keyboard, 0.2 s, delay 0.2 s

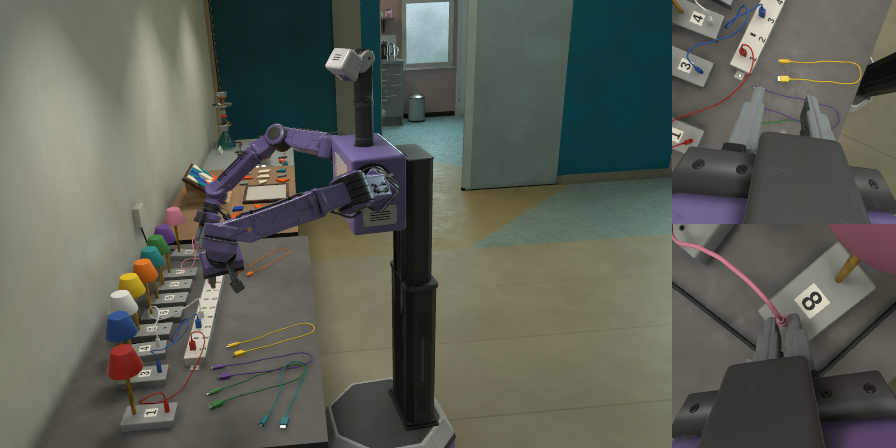R -574 876 2141, -32 83 -46, -82 0 58, 10. L -309 640 1316, -18 77 61, 94 -5 34, 40. Base. Camera 1757, -2 36 93, 100 4 0

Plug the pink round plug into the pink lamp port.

R> f5 x10
